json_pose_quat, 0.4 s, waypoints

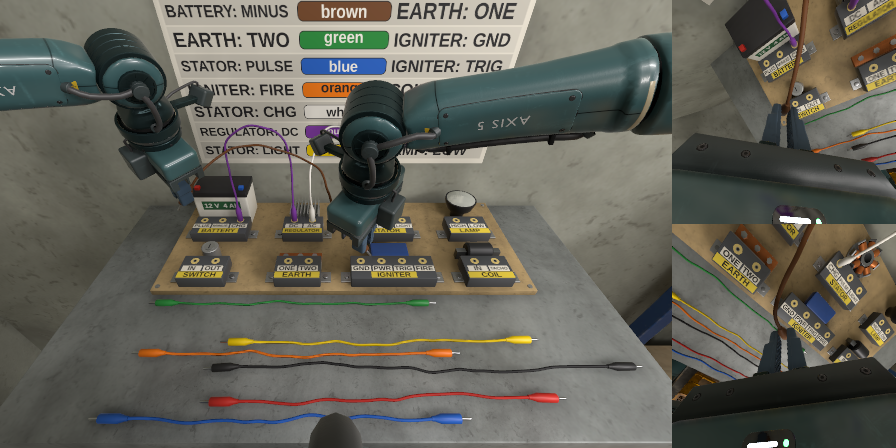R 464 -41 141, 25 -2 -97, 80 -57 21, 10. L 534 244 178, 29 12 -95, -64 -71 -29, 10. Base. Head 0 40. Camera 114 0 468, 76 0 -64, 0 -100 0
{"right": {"position": [0.464, -0.041, 0.141], "rotation": [0.066, 0.879, 0.460, 0.106], "gripper": 0.010}, "left": {"position": [0.534, 0.244, 0.178], "rotation": [0.111, -0.919, 0.361, -0.114], "gripper": 0.010}, "base": [0.000, 0.000, 0.000], "head": [-0.001, 0.701]}

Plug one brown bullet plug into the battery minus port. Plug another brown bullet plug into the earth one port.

{"right": {"position": [0.497, 0.054, 0.143], "rotation": [-0.024, 0.903, 0.349, 0.251], "gripper": 0.000}, "left": {"position": [0.603, 0.242, 0.175], "rotation": [0.038, -0.940, 0.213, -0.264], "gripper": 0.000}}
